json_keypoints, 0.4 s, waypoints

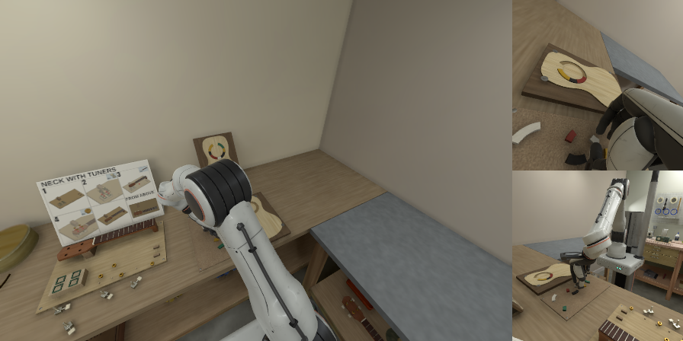R 557 61 21, -1 -1 -100, -42 -91 2, 7, tips 24 46 154, 25 87 157, 9 62 105, -14 57 93, -30 56 85. Base. Camera 22 120 725, 74 -35 -58, -43 -90 0
{"arm": {"points": [558.2, 63.0, 140.5, 562.9, 73.6, 20.3, 551.6, 49.3, 20.8], "thumb": [24.3, 46.5, 154.2], "index": [25.4, 87.5, 157.0], "middle": [8.8, 61.7, 105.3], "ring": [-14.0, 57.1, 93.4], "little": [-30.0, 55.6, 85.0]}, "base": [0.0, 0.0, 0.000]}

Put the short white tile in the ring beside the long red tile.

{"arm": {"points": [559.1, 63.8, 138.5, 563.9, 75.4, 18.5, 552.4, 51.0, 18.7], "thumb": [24.4, 45.7, 155.2], "index": [24.7, 87.7, 157.7], "middle": [8.7, 62.1, 105.2], "ring": [-14.1, 57.2, 92.9], "little": [-29.6, 56.0, 84.5]}, "base": [0.1, 0.0, 0.000]}
